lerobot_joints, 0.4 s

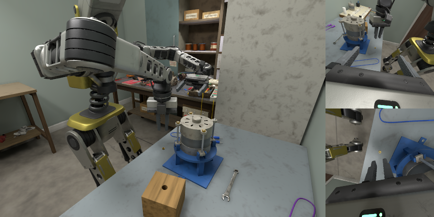R joints 101 20 -112 114 -87 69 -19, 343 -38 108, 0 0 -100, 94 35 0, 19. L joints 80 72 -97 100 -22 69 -99, 374 194 198, -18 -92 -35, -98 19 0, 110. Torso joints 417. Base. Camera 592 -540 426, -41 83 -39, 90 43 -2
{"right_j1.pos": 101.1, "right_j2.pos": 20.4, "right_j3.pos": -112.2, "right_j4.pos": 114.4, "right_j5.pos": -87.5, "right_j6.pos": 69.0, "right_j7.pos": -19.3, "right_grip.pos": 17, "left_j1.pos": 80.5, "left_j2.pos": 72.2, "left_j3.pos": -97.1, "left_j4.pos": 99.5, "left_j5.pos": -22.3, "left_j6.pos": 68.8, "left_j7.pos": -99.4, "left_grip.pos": 100, "t1.pos": 417.3, "forward.pos": 0.0, "left.pos": 0.0, "turn_left.pos": 0.0}

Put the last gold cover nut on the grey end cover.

{"right_j1.pos": 95.2, "right_j2.pos": 17.8, "right_j3.pos": -117.2, "right_j4.pos": 111.4, "right_j5.pos": -94.7, "right_j6.pos": 64.4, "right_j7.pos": -61.7, "right_grip.pos": 17, "left_j1.pos": 80.5, "left_j2.pos": 72.2, "left_j3.pos": -97.1, "left_j4.pos": 99.5, "left_j5.pos": -22.2, "left_j6.pos": 68.8, "left_j7.pos": -99.3, "left_grip.pos": 100, "t1.pos": 417.1, "forward.pos": 0.1, "left.pos": -0.1, "turn_left.pos": 0.0}
